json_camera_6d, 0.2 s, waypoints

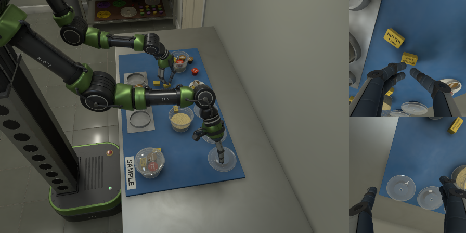R 134 117 983, -2 63 78, -58 -64 50, 126, tips 0 -75 146, 12 74 147, -12 74 147. L -37 -190 1335, 7 80 60, 79 -41 45, 7, tips 0 13 145, 12 -11 147, -12 -12 147. Base. Camera 985, 2 -62 -78
{"right": {"position": [0.134, 0.117, 0.983], "rotation": [-0.813, 0.443, -0.378, -0.583, -0.641, 0.500], "gripper": 0.126, "thumb": [0.000, -0.075, 0.146], "index": [0.012, 0.074, 0.147], "middle": [-0.012, 0.074, 0.147]}, "left": {"position": [-0.037, -0.190, 1.335], "rotation": [-0.604, -0.446, 0.660, 0.794, -0.410, 0.449], "gripper": 0.007, "thumb": [0.000, 0.013, 0.145], "index": [0.012, -0.011, 0.147], "middle": [-0.012, -0.012, 0.147]}, "base": [0.000, 0.000, 0.000]}

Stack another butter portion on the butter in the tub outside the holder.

{"right": {"position": [0.134, 0.117, 0.983], "rotation": [-0.812, 0.443, -0.379, -0.583, -0.641, 0.500], "gripper": 0.126, "thumb": [0.000, -0.075, 0.146], "index": [0.012, 0.074, 0.147], "middle": [-0.012, 0.074, 0.147]}, "left": {"position": [-0.038, -0.179, 1.348], "rotation": [-0.605, -0.449, 0.657, 0.793, -0.414, 0.447], "gripper": 0.044, "thumb": [0.000, 0.031, 0.145], "index": [0.012, -0.031, 0.147], "middle": [-0.012, -0.030, 0.147]}, "base": [-0.001, 0.001, 0.000]}
